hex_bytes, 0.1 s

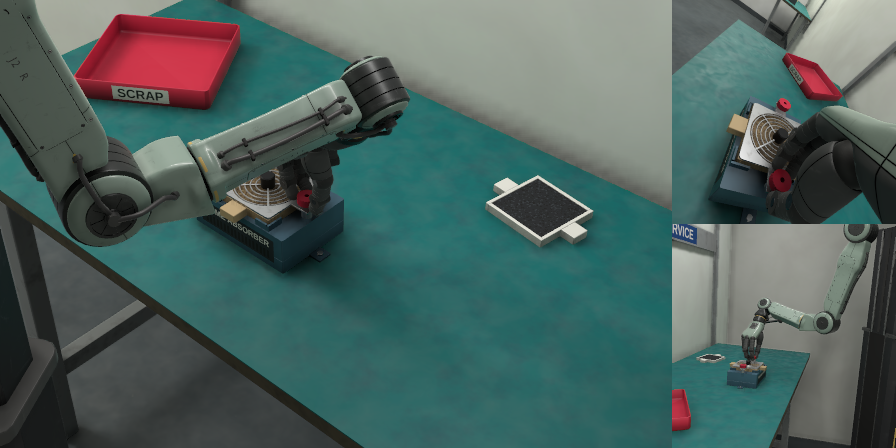R -32 893 1160, -1 100 0, -52 -1 86, 25, tips 19 34 148, 31 78 150, 8 78 150, -14 51 68. Base. Camera 992, 1 63 78, 100 -1 0

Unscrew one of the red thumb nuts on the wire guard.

8058048017FE7F7A09B5A8008008008008008008008008008007FF811800800800
